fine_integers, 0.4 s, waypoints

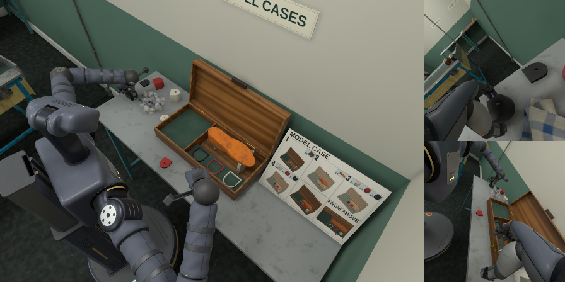R 310 -280 271, 0 0 -100, 34 94 0, 76, tips 15 1 125, 21 92 126, 4 93 126, -12 93 122, -27 92 108. L 419 543 27, 0 0 -100, 20 -98 0, 64, tips 15 -7 124, 23 -86 125, 6 -86 125, -10 -40 66, -21 -39 60. Base. Camera 114 -636 1122, 36 47 -81, 80 -60 0
30995,-27991,27112,-5415,-30915,-32,7619,1521,133,12458,2093,9244,12551,438,9260,12561,-1244,9337,12190,-2714,9234,10806,41873,54279,2749,31242,3115,-34,6406,1515,-741,12436,2348,-8644,12538,628,-8649,12543,-989,-4017,6626,-2141,-3900,5962,0,0,0

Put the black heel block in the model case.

30991,-27988,27110,-5414,-30915,-32,7617,1540,94,12487,2096,9228,12553,442,9243,12560,-1247,9320,12191,-2747,9305,10750,41872,54281,2779,31242,3116,-18,5305,1515,-1241,12436,2346,-8052,12539,628,-8149,12543,-991,-4022,6640,-2129,-3899,6014,-1,0,8
